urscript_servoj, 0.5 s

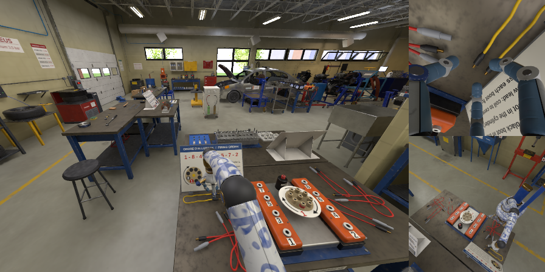R joints -32 52 -7 60 1 71 5, 586 266 104, 0 -9 -100, 93 37 -3, 49, tips 0 -38 147, 25 15 147, -25 15 147. Torso joints 558. Base. Camera 29 174 752, 86 22 -46, 25 -97 0
servoj([-0.5658, 0.9003, -0.1287, 1.0520, 0.0214, 1.2351, 0.0913])
rq_move(167)
set_thumb([0.000, -0.038, 0.147])
set_index([0.025, 0.015, 0.147])
set_middle([-0.025, 0.015, 0.147])
set_torso([0.558])
set_base([0.000, 0.000, 0.0000])

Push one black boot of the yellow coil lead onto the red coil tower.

servoj([-0.5700, 0.9930, -0.1447, 0.9861, 0.0327, 1.1656, 0.1741])
rq_move(184)
set_thumb([0.000, -0.029, 0.147])
set_index([0.023, 0.014, 0.146])
set_middle([-0.023, 0.014, 0.146])
